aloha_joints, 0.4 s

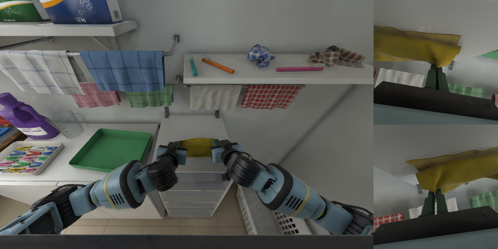R joints 48 39 -56 126 -4 -68 59, 511 -132 950, 87 18 -45, -21 98 -1, 6. L joints 57 24 -70 119 -11 -82 67, 502 44 947, 88 -13 -46, 15 99 1, 2. Torso joints 473. Base. Head 0 43. Camera 151 0 1398, 73 0 -68, 0 -100 0
[1.003, 0.424, -1.220, 2.083, -0.192, -1.437, 1.168, 0.02, 0.841, 0.675, -0.980, 2.194, -0.069, -1.192, 1.022, 0.06, 0.473, 0.000, 0.000, 0.000, 0.001, 0.752]

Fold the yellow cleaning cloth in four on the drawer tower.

[0.934, 0.438, -1.278, 2.086, -0.371, -1.392, 1.235, 0.00, 0.745, 0.704, -1.007, 2.206, -0.257, -1.109, 1.111, 0.06, 0.473, 0.000, 0.000, 0.000, 0.001, 0.751]
